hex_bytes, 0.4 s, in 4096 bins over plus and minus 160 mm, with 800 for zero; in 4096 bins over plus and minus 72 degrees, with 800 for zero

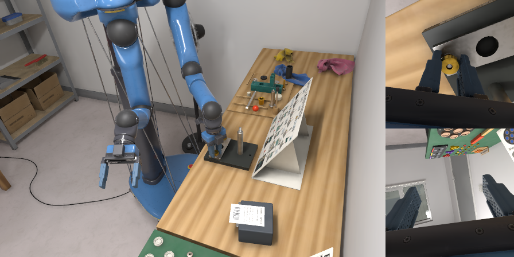R -297 678 620, -6 42 -90, 100 0 -7, 94. L 12 894 964, 1 100 0, 84 -1 55, 26. Base. Camera 1717, -6 61 79, 100 10 0

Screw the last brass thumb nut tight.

8008008008008008000008048018027FB807D28FEC800800800
